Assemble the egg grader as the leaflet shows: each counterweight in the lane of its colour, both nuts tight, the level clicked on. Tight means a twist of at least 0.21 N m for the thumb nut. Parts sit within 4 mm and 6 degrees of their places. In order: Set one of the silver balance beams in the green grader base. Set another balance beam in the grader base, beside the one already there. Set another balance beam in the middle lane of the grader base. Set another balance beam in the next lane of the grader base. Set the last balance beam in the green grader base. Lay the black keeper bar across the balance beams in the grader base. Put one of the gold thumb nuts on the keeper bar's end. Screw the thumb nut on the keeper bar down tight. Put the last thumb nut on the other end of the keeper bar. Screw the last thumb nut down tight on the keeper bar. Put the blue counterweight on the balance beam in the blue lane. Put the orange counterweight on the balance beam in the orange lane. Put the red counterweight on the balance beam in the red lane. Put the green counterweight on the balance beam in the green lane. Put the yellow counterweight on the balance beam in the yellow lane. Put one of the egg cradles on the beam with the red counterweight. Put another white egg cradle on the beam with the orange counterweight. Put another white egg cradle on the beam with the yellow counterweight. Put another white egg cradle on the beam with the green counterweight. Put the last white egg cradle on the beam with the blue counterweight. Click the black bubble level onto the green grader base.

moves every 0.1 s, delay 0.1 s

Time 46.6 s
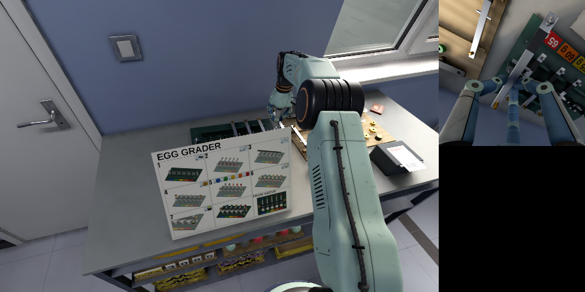C548 R562647419504600502403504477009t500483647i507507644m494507643e557565334 E485548

R434500499499502499500
R434500499499502499500
R435500498500501499500
R436501498500501499500
R440503498500501499500t500515492m506491495
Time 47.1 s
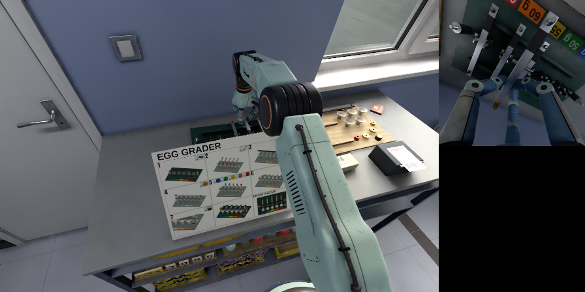C548 R526647418507600501402507480009t500483647i507507644m494507643e539569334 E485548

R454514499499501499500
R470525499
R486526500499500500500
R496520501499500500500
R500512500
